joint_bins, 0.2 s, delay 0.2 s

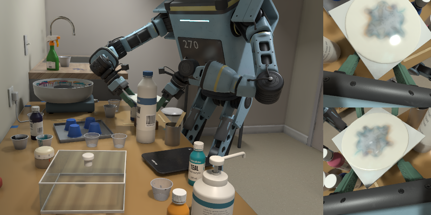R joints 80 28 -72 79 -74 80 -88, 448 -63 800, -45 55 -70, 77 63 0, 84. L joints 57 36 -63 124 -137 69 5, 388 43 794, 22 -50 -84, -91 -41 0, 70. Torso joints 423. Base. Camera 1275 946 1117, -68 -69 -25, -72 69 5

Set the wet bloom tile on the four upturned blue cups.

137 131 134 139 134 135 141 194 140 126 136 139 142 145 137 162 128 128 128 128
